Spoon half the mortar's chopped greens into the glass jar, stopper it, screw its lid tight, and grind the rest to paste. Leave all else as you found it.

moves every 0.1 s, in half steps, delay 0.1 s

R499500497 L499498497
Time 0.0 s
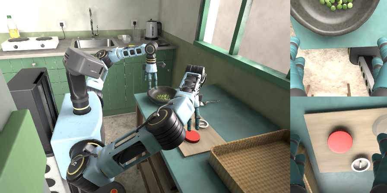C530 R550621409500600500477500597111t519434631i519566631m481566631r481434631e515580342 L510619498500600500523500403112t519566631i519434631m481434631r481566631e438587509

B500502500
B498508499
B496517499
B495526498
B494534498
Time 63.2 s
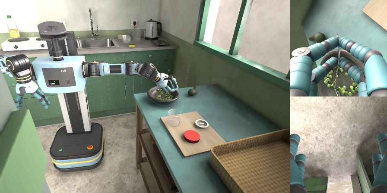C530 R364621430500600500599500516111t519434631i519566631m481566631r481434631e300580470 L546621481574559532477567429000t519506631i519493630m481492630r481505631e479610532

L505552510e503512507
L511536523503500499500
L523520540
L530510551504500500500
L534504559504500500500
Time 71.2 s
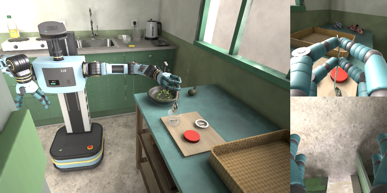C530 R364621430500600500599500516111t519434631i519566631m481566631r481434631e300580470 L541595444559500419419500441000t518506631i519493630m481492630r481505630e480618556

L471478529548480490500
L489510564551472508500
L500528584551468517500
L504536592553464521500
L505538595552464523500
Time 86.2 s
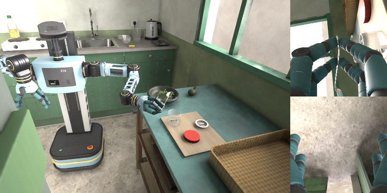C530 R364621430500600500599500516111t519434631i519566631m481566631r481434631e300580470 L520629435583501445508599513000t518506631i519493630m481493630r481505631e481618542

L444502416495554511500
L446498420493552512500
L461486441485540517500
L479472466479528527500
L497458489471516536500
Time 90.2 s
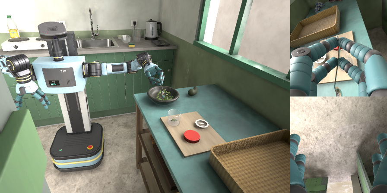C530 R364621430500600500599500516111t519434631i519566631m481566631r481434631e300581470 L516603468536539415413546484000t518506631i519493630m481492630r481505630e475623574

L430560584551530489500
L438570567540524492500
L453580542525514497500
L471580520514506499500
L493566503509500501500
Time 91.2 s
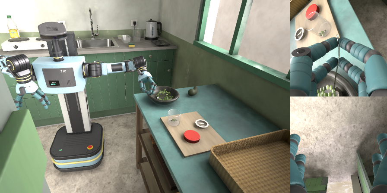C530 R364621430500600500599500516111t519434631i519566631m481566631r481434631e300582470 L513625474536562430414551502000t518506631i519493630m481492630r481505630e472623580

L557512472514472497500
L559508480512470496500
L561504488506466494500
L562502494504464493500
L563500497502462492500
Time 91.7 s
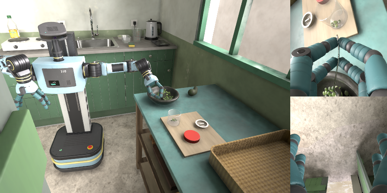C530 R364621430500600500599500516111t519434631i519566631m481566631r481434631e300581470 L528628470553566447417554485000t518506631i519493630m481492630r481505630e477619569

L564500499502462492500
L563502504502460489500
L562504510505458489500
L563504515507456485500i501527483r501473482
L558506520508456486500
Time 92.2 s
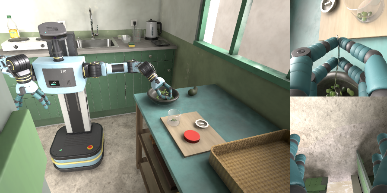C530 R364621430500600500599500516111t519434631i519566631m481566631r481434631e300581470 L541629471568564465427560466000t518506631i519493630m481492630r481505630e480617560

L551506524509462485500
L539508531509470485500
L523508540510482483500
L508508540512494484500
L497506536510504487500
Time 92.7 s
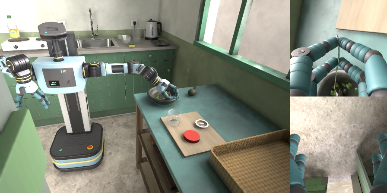C530 R364621430500600500599500516111t519434631i519566631m481566631r481434631e300581470 L549631478580558483441570459000t518506631i519493630m481492630r481505630e480617558

L490506527508512491500
L486504519504516493500
L481504516503518495500
L479502515505520496500e490508539
L479502515506520494500e490508536
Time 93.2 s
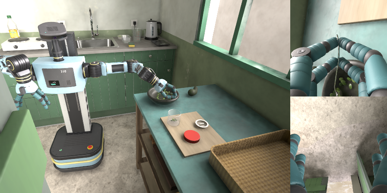C530 R364621430500600500599500516111t519434631i519566631m481566631r481434631e300582470 L546633482581554477441575468000t518506631i519493630m481492630r481505630e478617567

L479504511509516489500e490506531
L478506505512512481500e493500524
L478508498518508471500e498498511
L478504494523504463500e501496498
L477496491526502457500e505498491
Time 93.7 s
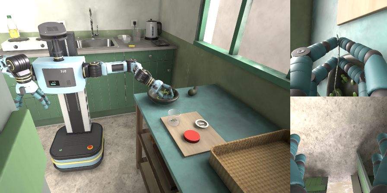C530 R364621430500600500599500516111t519434631i519566631m481566631r481434631e300581470 L542634483587543475452586481000t518506631i519493630m481492630r481505630e476618571

L479488489528500454500
L477478488529500452500
L477476488527500456500
L482482491518500471500
hold
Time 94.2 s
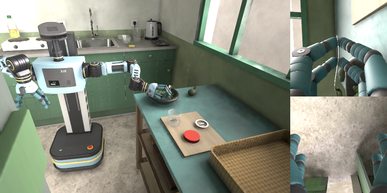C530 R364621430500600500599500516111t519434631i519566631m481566631r481434631e300581470 L538630480596518481482598500000t518506631i519493630m481492630r481505630e478617568

hold
hold
hold
hold
hold
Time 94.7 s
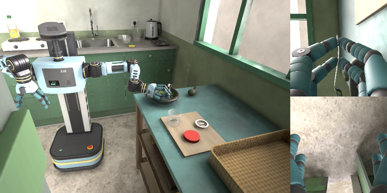C530 R364621430500600500599500516111t519434631i519566631m481566631r481434631e300581470 L538630480597517481483598501000t518506631i519493630m481492630r481505630e478617567

L510486504487486510500
L521476508473474521500
L530466509463464529500
L531466510462460531500
L531462510461458532500
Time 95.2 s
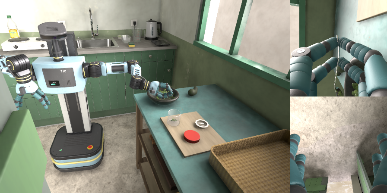C530 R364621430500600500599500516111t519434631i519566631m481566631r481434631e300581470 L543626482596529494470593479000t518506631i519493630m481492630r481505630e480617561

L529464511461458532500
L529468511461460532500i501527483m501526484r501473482
L526480511461462532500
L523506516462474528500
L518532520466486521500
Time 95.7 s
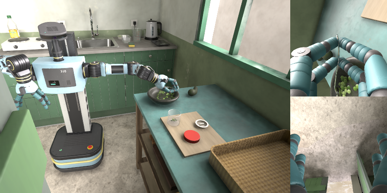C530 R364621430500600500599500516111t519434631i519566631m481566631r481434631e300581470 L549622484585552509460573445000t518506631i519493630m481492630r481505630e481616550

L509540515475496513500
L501534503
L491520488
L485508479500500500500
L482500475
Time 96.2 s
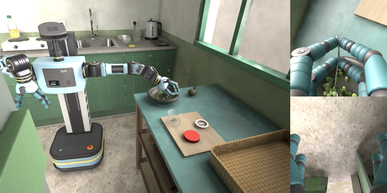C530 R364621430500600500599500516111t519434631i519566631m481566631r481434631e300581470 L549629484582558504458565436000t518506631i519493630m481492630r481505630e481616552

L482498475
L485498474
L485496474
L486488477501500498500
L483480478505502496500
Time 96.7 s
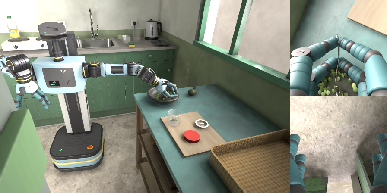C530 R364621430500600500599500516111t519434631i519566631m481566631r481434631e300581470 L546628478582557505458565437000t518506631i519493630m481492630r481505630e481616547

L474476482511510493500
L460474480516520489500
L446476481521530485500
L437480480523536481500
L433484480526540481500
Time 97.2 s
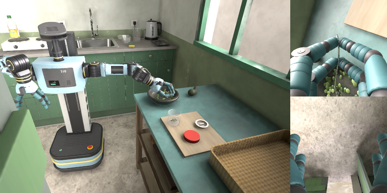C530 R364621430500600500599500516111t519434631i519566631m481566631r481434631e300581470 L538624473587550498456575452000t518506631i519493630m481492630r481505630e481616548

L434486481526540481500
L452490487519530488500
hold
L491498499504506498500
L497498501
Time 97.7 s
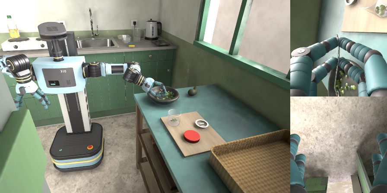C530 R364621430500600500599500516111t519434631i519566631m481566631r481434631e300581470 L530622470589543487455584470000t518506631i519493630m481492630r481505630e481616552

L497498501500500500500
hold
hold
hold
L523494524488492516500
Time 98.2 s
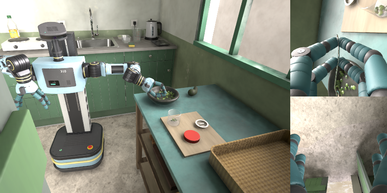C530 R364621430500600500599500516111t519434631i519566631m481566631r481434631e300581470 L530622470589543487455584470000t518506631i519493630m481492630r481505630e481616552

L549490547474484531500
L569488564464478544500
L575488569462476547500
L573488568461476549500
L573488568462476547500
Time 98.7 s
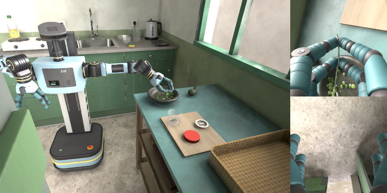C530 R364621430500600500599500516111t519434631i519566631m481566631r481434631e300581470 L543621482575565486440558445000t518506631i519493630m481492630r481505630e480616556

L566496564458480545500
L557508561458486542500
L537518544468492529500
L516522524481496516500e499508516
L501518506e501510510
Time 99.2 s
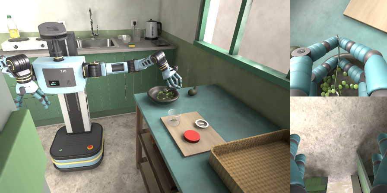C530 R364621430500600500599500516111t519434631i519566631m481566631r481434631e300581470 L553624492557578474435524428000t518506631i519493630m481492630r481505630e480616560

L493514496
L491506492
L489502491
L487498490
L488498488i501527483m501526484r501474483
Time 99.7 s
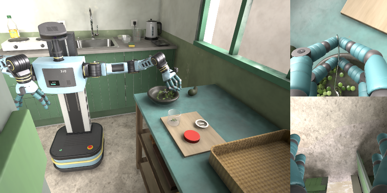C530 R364621430500600500599500516111t519434631i519566631m481566631r481434631e300581470 L552626490557578474435523428000t518506631i519493630m481492630r481505630e480617560

L488498488
L488498488
L488496488
L488496488
L486496489
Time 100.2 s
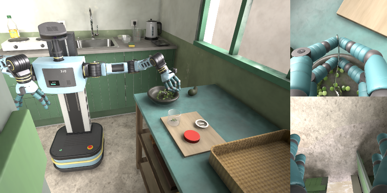C530 R364621430500600500599500516111t519434631i519566631m481566631r481434631e300581470 L550626487557578474435523428000t518506631i519493630m481492630r481505630e480616559

L486498489
L487498490
L488498488
L488496488
L487492487503502499500
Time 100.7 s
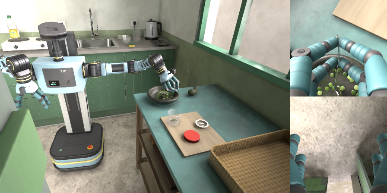C530 R364621430500600500599500516111t519434631i519566631m481566631r481434631e300581470 L548626484557578474435523428000t518506631i519493630m481492630r481505630e480616558

L483482485509502494500
L478474482516504486500
L464474475523510474500
L448480470530516462500
L437486468534522455500
